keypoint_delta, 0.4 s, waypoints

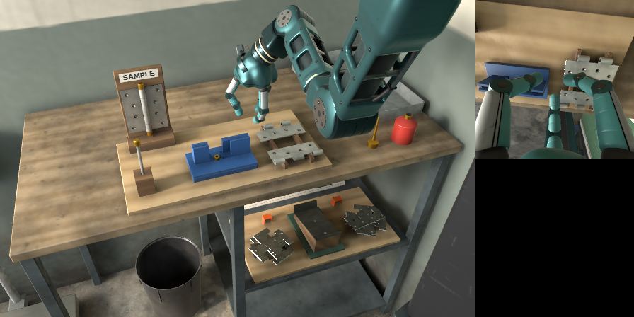R 26 581 868, -7 100 5, 99 8 -11, 36, tips 0 -30 153, 21 12 152, -21 12 152. Base. Camera 698, -1 64 77, 100 2 0

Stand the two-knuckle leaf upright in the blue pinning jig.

R521504516509500518491501492t500504499i499500499m501499499 B500500500
